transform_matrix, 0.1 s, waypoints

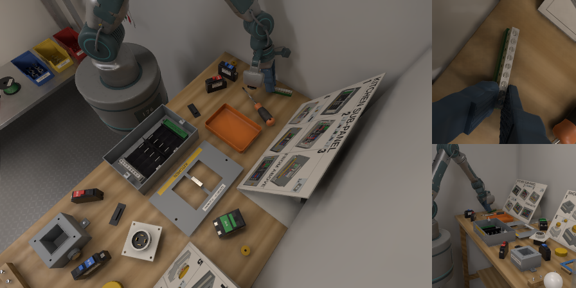R 550 323 25, 39 3 -92, 35 -93 12, 8. Base. Camera 781 -261 713, -30 34 -89, 76 65 -1
matrix: 0.852 0.348 0.392 0.550 0.366 -0.930 0.032 0.323 0.376 0.116 -0.919 0.025; gripper: 0.008
base: 0.000 0.000 0.000

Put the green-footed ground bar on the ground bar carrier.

matrix: 0.855 0.346 0.387 0.549 0.362 -0.931 0.033 0.316 0.372 0.112 -0.922 0.030; gripper: 0.000
base: 0.001 0.000 0.000
